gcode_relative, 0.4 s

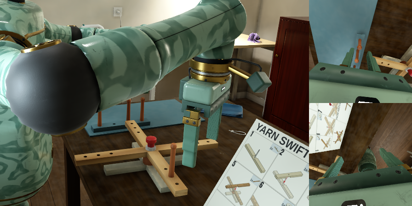R 419 -379 318, 0 -1 -100, -66 -75 1, 110. L 505 409 166, 0 0 -100, 15 -99 0, 38. Base. Camera 187 -877 585, 26 90 -34, 97 -26 5

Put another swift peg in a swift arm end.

T2 G91 G1 X-0.2 Y2.5 Z-34.1 A0.0 B-0.4 C-0.1 S38.2
